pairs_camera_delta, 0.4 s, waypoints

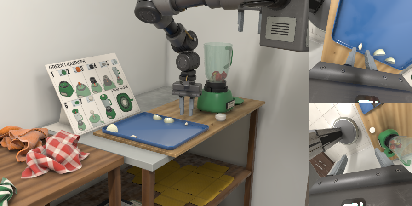R 370 -284 1538, -1 96 27, -64 -21 74, 82. L 130 38 1618, -1 96 27, -93 -10 34, 26. Camera 534, 1 -96 -26

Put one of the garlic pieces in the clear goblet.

R: position x=+0 y=+0 z=+0 rotation rx=+0.0 ry=+0.1 rz=+0.0 | L: position x=+1 y=+39 z=+13 rotation rx=-0.1 ry=+5.7 rz=+1.5 grip=+3
